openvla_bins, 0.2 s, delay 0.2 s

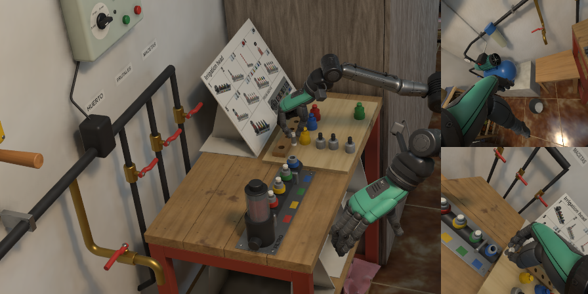R 204 -42 2016, 9 83 55, -98 -4 22, 6, tips 14 36 124, 24 57 126, 6 57 125, -10 42 56, -22 42 51. L 276 167 1345, 12 84 54, 98 -18 7, 96, tips 15 12 123, 21 -106 124, 4 -106 125, -13 -107 122, -28 -104 102. Base. Camera 1970, -11 -83 -54

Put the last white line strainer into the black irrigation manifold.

128 133 128 128 126 128 0 128 128 128 128 128 128 128 128 128 128 128 128 128 128 128 128 128 128 128 128 128 255 128 128 128 128 128 128 128 128 128 128 128 128 128 128 128 128 128 128
